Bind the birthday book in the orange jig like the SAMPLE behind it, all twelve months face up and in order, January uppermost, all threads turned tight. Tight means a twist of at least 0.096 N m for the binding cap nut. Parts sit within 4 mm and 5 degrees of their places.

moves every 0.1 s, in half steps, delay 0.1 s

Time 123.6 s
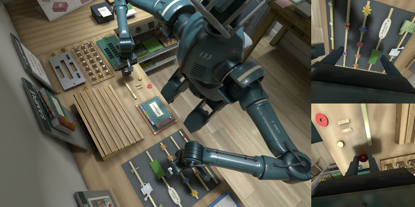C560 R483725418500600500417500445028e470654490 L546710290500600500416500446110e620645279

R586490403
R588494404
R586494403e482520343
R587492402e500514339
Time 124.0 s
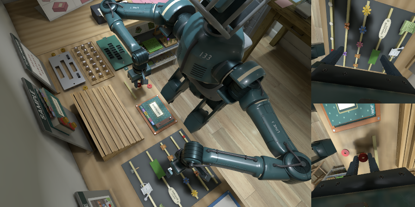C560 R501722398499600501417500445028e459659459 L546710290500600500416500446110e620645279

R589492402e518516344
R588494404e532514356
R587492406499500497500
R585492405
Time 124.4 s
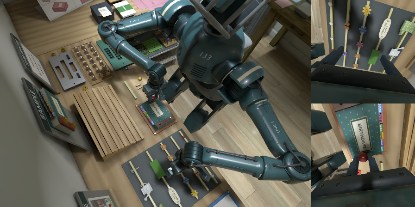C560 R520721377499600501417500445028e463662424 L546710290500600500416500446110e620645279

R574494417
R556496437
R533498463
R515498485
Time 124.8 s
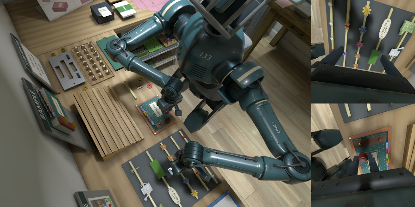C560 R535720360500600501416500445028e475664402 L546710290500600500416500446110e620645279

hold
hold
hold
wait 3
R504504493
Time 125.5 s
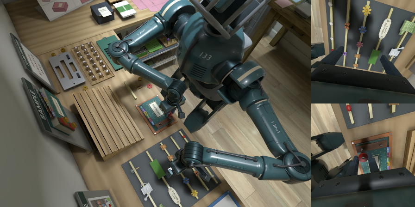C560 R537719358500600500417500445028e476664401 L546710290500600500416500446110e620645279

R509508484497500501500
R510510481
R509508482
R506508489
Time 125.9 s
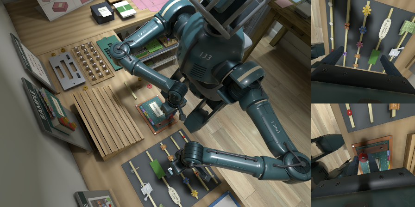C560 R539721355500600499417499445028e478664399 L546710290500600500416500446110e620645279

R501508498
R499506502
R498506504
R499510502
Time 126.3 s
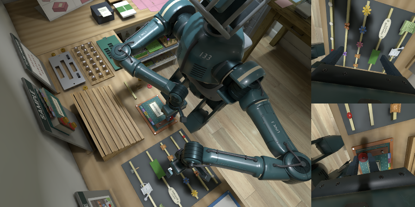C560 R539722354500600499417499445028e479665398 L546710290500600500416500446110e620645279

R500512500
R500512500
R500510500
hold
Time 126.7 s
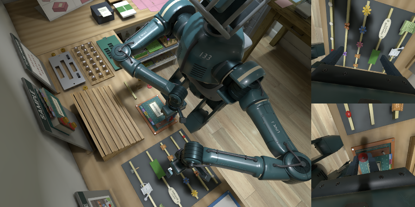C560 R539725354500600499417499445028e479666398 L546710290500600500416500446110e620645279

hold
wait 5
R500504500
R498506499
R498506499
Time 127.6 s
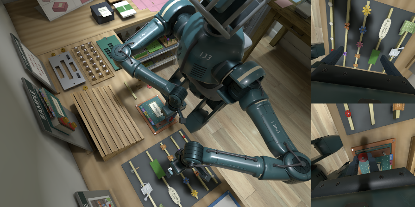C560 R539725354500600499417499445028e479667398 L546710290500600500416500446110e620645279

R498504499499500502510
hold
hold
hold
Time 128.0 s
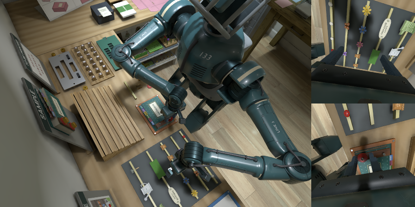C560 R539726354499600498417498445038e479667398 L546710290500600500416500446110e620645279

R502496501
R501478503501506498500
R497458510502518501500
R477462547507538504500
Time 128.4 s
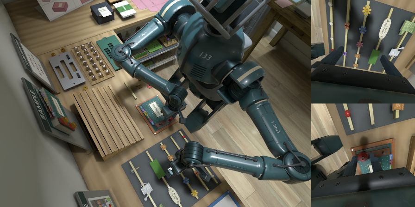C560 R539724354500600499416499446038e479666398 L546710290500600500416500446110e620645279

R458478586512556504503
R447496608512562502500
R444512613513562500500
R445520616514562499500
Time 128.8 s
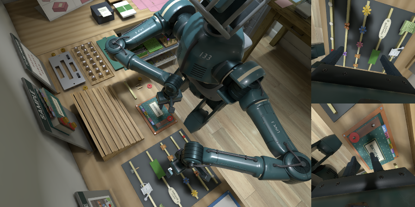C560 R531719370498600506402499480041e471665408 L546710290500600500416500446110e620645279

R445522618514562499500
R446520614513560498500
R449520607511558497500
R460516587509546496500
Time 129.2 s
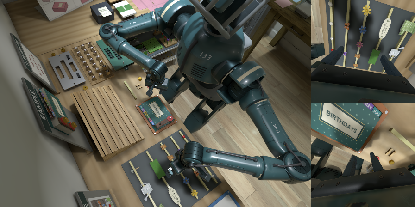C560 R519723395504599515403500526041e461668435 L546710290500600500416500446110e620645279

R475510559508530498500
R487506529505516498500
hold
R500500500
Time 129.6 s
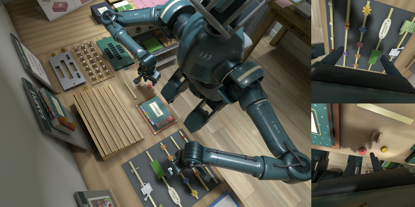C560 R513725408510598518413500549041e460668456 L546710290500600500416500446110e620645279

hold
hold
R500500500
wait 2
R502522501
